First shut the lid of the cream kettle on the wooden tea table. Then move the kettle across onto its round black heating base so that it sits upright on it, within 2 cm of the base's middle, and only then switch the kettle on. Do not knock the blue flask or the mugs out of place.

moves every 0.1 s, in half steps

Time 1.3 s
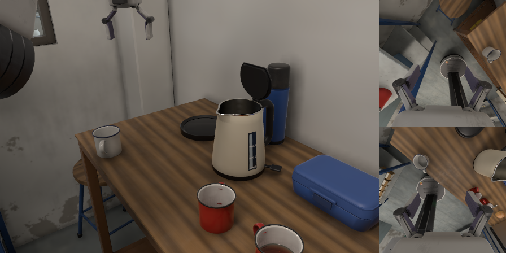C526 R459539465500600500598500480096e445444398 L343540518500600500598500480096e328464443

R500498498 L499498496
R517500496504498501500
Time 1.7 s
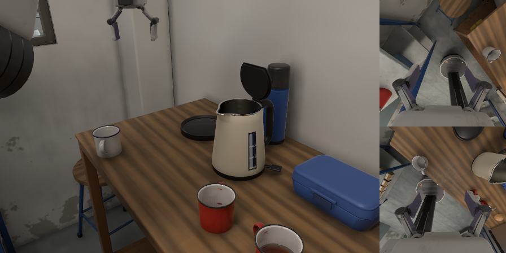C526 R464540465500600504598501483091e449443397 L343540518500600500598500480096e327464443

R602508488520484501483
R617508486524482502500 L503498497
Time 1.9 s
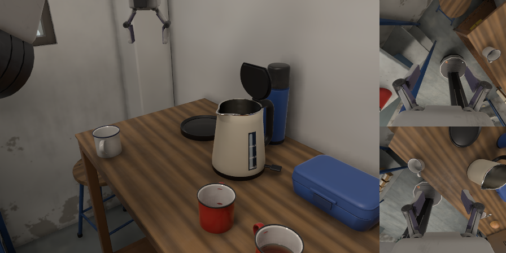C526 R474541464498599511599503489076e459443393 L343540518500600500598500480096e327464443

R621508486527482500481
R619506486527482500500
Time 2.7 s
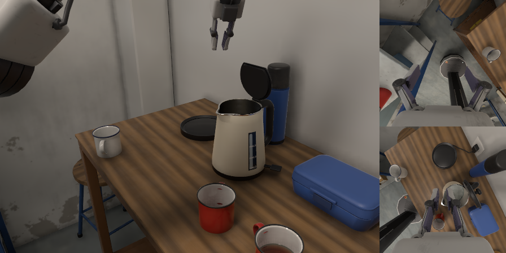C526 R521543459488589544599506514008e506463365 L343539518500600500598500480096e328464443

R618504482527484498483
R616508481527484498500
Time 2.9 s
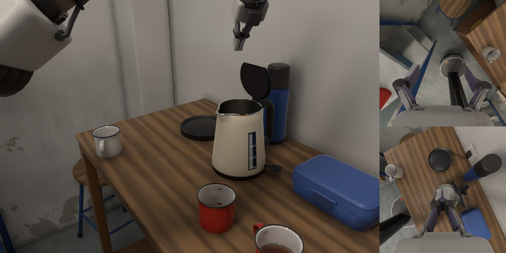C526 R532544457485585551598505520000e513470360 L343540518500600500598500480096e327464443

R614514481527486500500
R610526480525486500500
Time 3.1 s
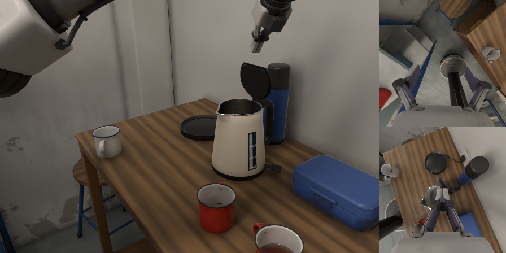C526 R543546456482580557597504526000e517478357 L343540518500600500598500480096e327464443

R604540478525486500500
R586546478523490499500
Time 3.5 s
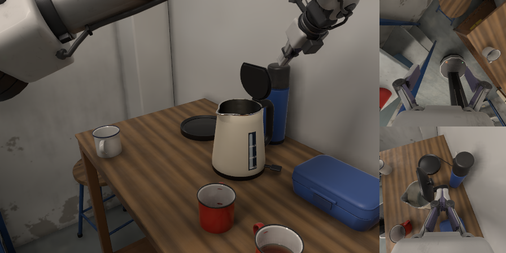C526 R559555452477571566595501532000e522489359 L344540518500600500598500480096e327464443

R512516493
hold
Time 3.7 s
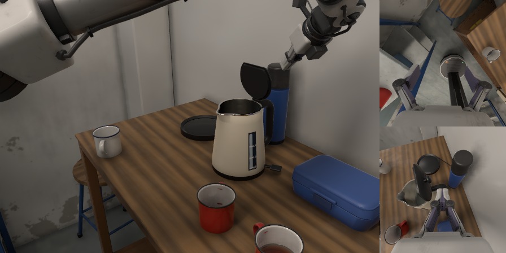C526 R561556452476570567594500533000e522491360 L343540518500600500598500480096e327464443

hold
hold
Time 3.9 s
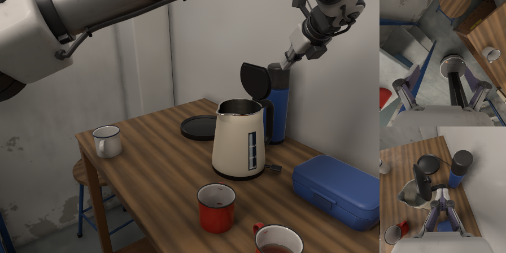C526 R560556452477570567594500533000e522491360 L343540518500600500598500480096e327464443

R497496497
hold
R495496497
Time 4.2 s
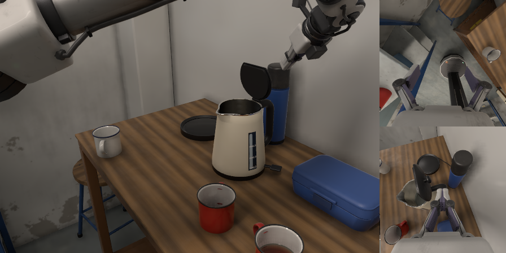C526 R561556452477570567594500533000e522491360 L343540518500600500598500480096e327464443

R491494494
hold
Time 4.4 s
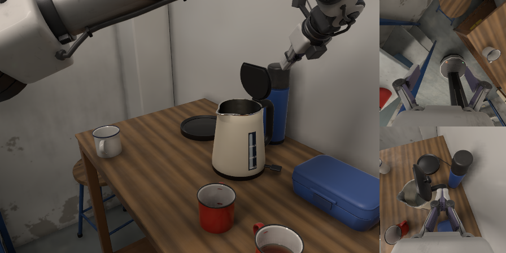C526 R560556452477570567594500533000e522491359 L343540518500600500598500480096e327464443

hold
hold
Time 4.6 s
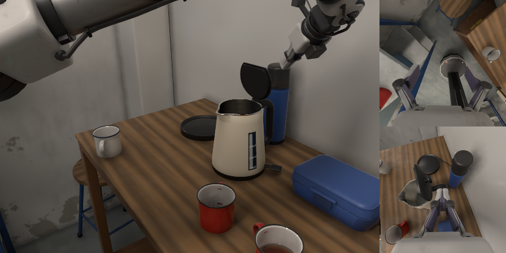C526 R560556452477570567594500533000e523491359 L343540518500600500598500480096e327464443

hold
R478510513498500500500
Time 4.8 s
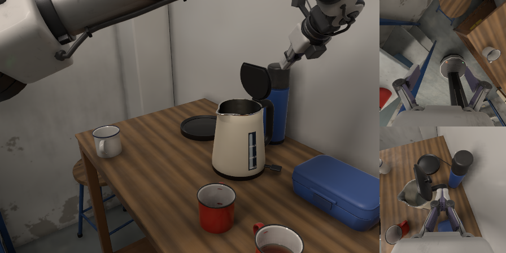C526 R560556452477570567594500533000e522491359 L343540518500600500598500480096e327464443

R459524525
R440526516
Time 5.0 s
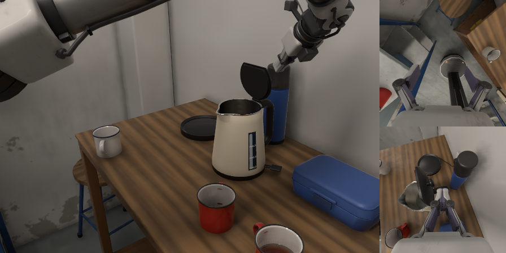C526 R555559455477571566594500533000e522490361 L343540518500600500598500480096e327464443

R436520492
R432510473 L497498495
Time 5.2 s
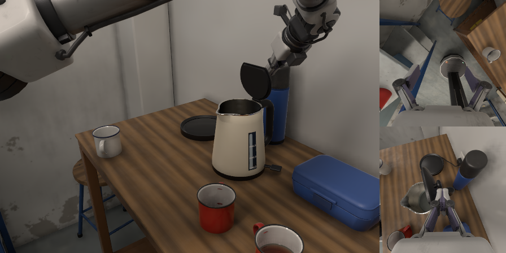C526 R549561454477571566594500533000e522490358 L343540519500600500598500480096e327464443

R432508465500500502500
R430512468
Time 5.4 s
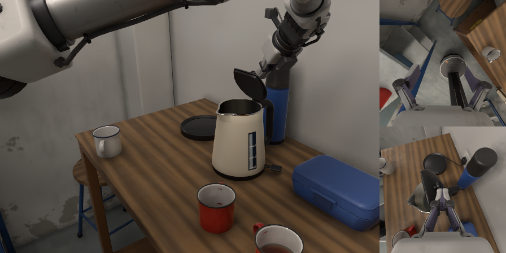C526 R543562451477571566595500532000e524493350 L343539518500600500598500480096e327464443

R423518477
R425524486
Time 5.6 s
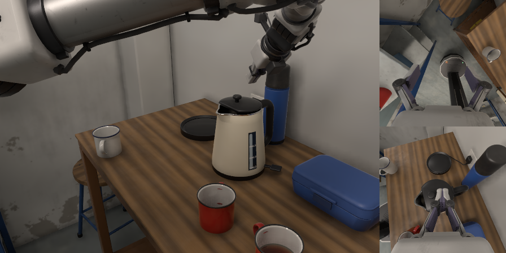C526 R536564450477571566595500533000e525497344 L343539518500600500598500480096e327464443

R430530491500498500500
R453534490
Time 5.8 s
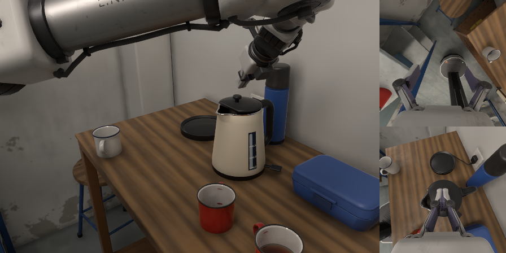C526 R530568450477571566594500533000e526500342 L343540518500600500598500480096e327464443

R473538491
R490538491
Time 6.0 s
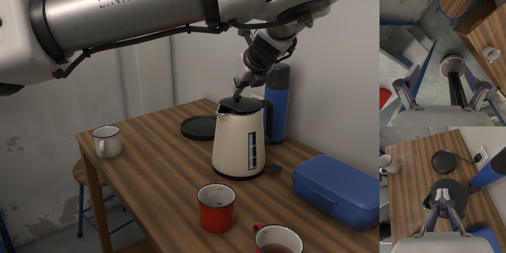C526 R529572450476571566594500533000e526501342 L343540518500600500598500480096e327464443

R496536493
R498526493
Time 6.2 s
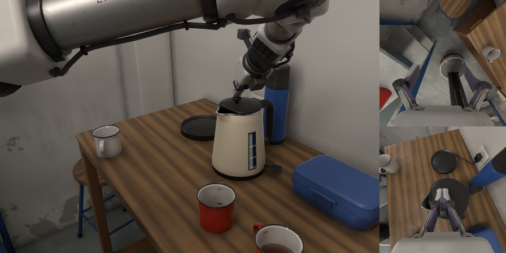C526 R528573449477570567594500533000e526500344 L343539517500600500598500480096e328464443

R499524494498500500500
hold
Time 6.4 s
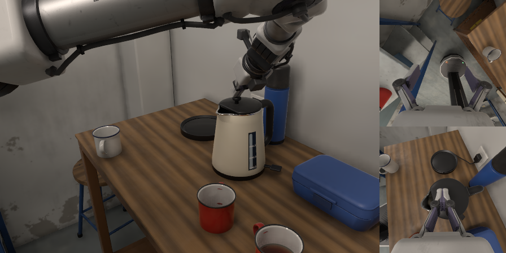C526 R528573449477570568594499533000e526500344 L342540518500600500598500480096e328464443

hold
R499524494
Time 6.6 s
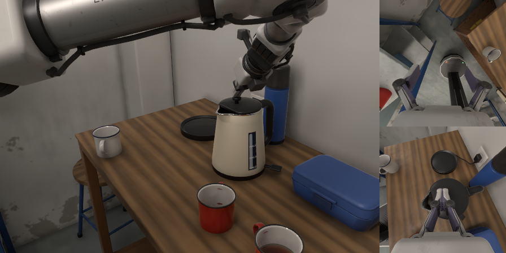C526 R528573449477570568594499533000e526501344 L342540518500600500598500480096e328465443

R498510493
R498486493
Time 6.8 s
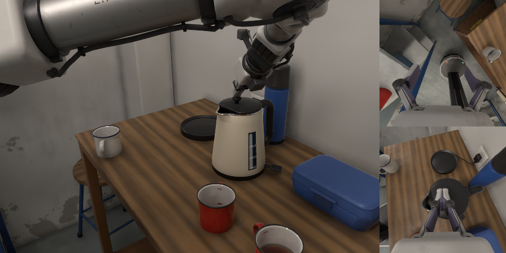C526 R528573449477570567595499533000e526501343 L343540518500600500598500480096e328465443

R518474494496500501505
R553476494
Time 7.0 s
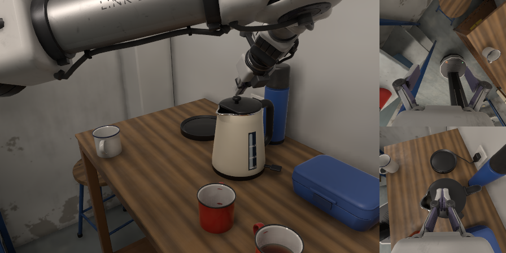C526 R531571450477571566595500533001e526502342 L344540519500600500598500480096e328465443

R580492491498498500518
R594514494
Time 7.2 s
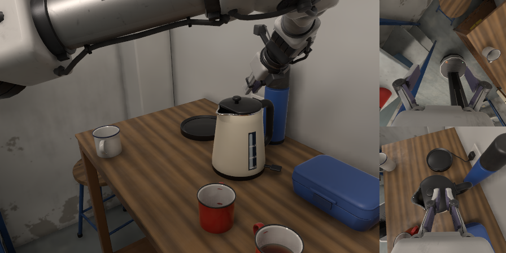C526 R540571449476572566594501533018e526499345 L343539518500600500598500480096e328464443

R596534503499500498529
R594554513
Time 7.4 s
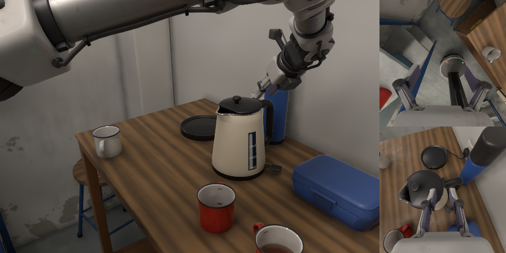C526 R550575449476572565594501534039e525496354 L343539518500600500598500480096e327464443

R577568523500502498521
R555578536
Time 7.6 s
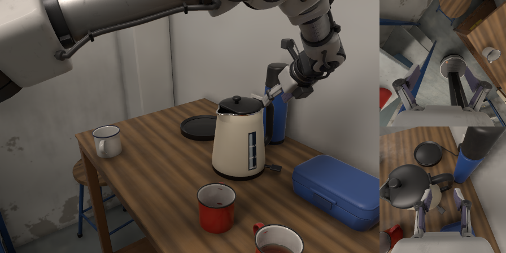C526 R557582452476572565594501533050e523499366 L343540518500600500598500480096e327464443

R528572544
R506558543502502499500
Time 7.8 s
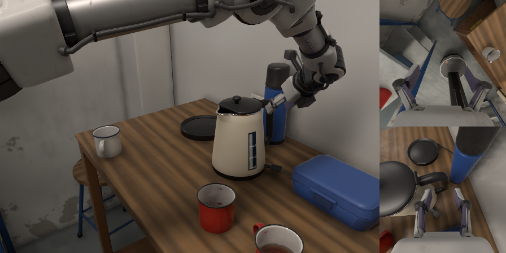C526 R560589457476572566594501534050e521505378 L344540518500600500598500480096e327464443

R493538529
R493518513
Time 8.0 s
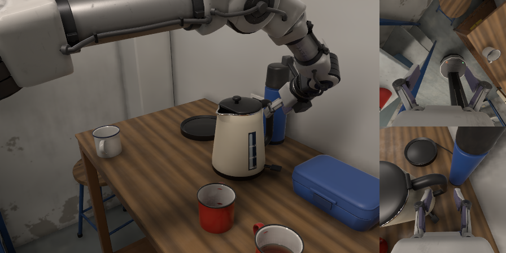C526 R559593460476571566594501533050e519510383 L343540518500600500598500480096e327464443

hold
hold
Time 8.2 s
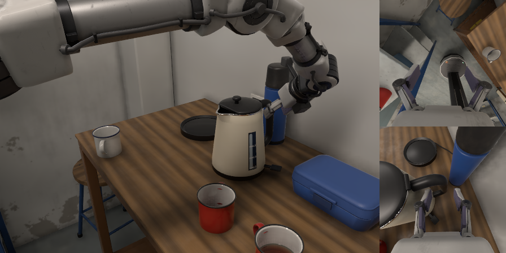C526 R559593460477571566594500533050e519511384 L343539518500600500598500480096e327464443

R497496497500500500500
hold
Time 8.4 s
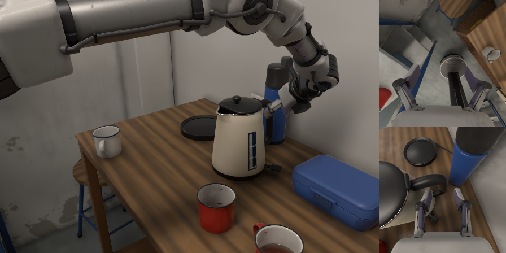C526 R559593460477571566594500533050e519511384 L343539518500600500598500480096e327464443

hold
R491512510
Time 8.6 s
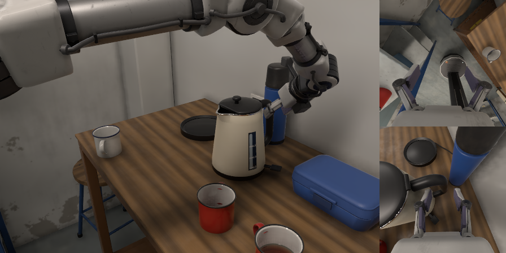C526 R559593460477571566594500533050e519511384 L343540518500600500598500480096e327464443

R487524526502500499497
R485536535
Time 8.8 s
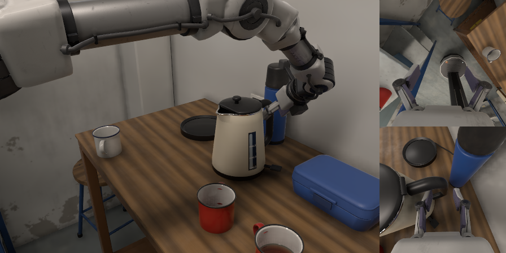C526 R558597464476571567594500533047e517513387 L343539518500600500598500480096e327464443

R485534535500502498489
R484530533500502500500
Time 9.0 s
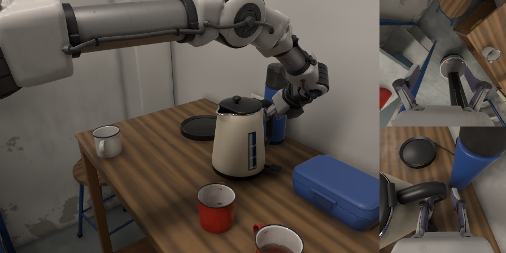C526 R557600467477571567594500533036e516518391 L343540518500600500598500480096e327464443

R485522527
R490510514
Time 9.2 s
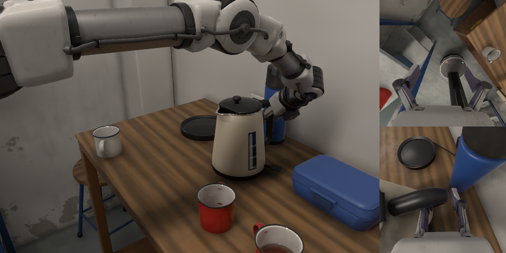C526 R556603470477571567594500533036e514521394 L343540518500600500598500480096e327464443

hold
R497496497
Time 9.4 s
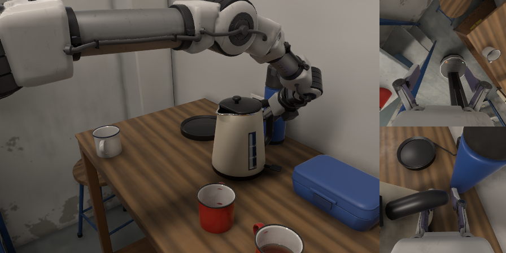C526 R556603470477571567595500533036e513522395 L343540518500600500598500480096e327464443

R497496497500500500464
hold
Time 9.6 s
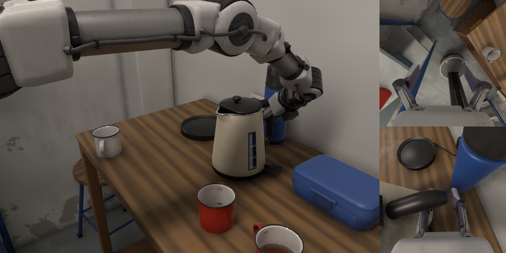C526 R556603470477571567595500533030e513522395 L343539518500600500598500480096e327464443

hold
hold
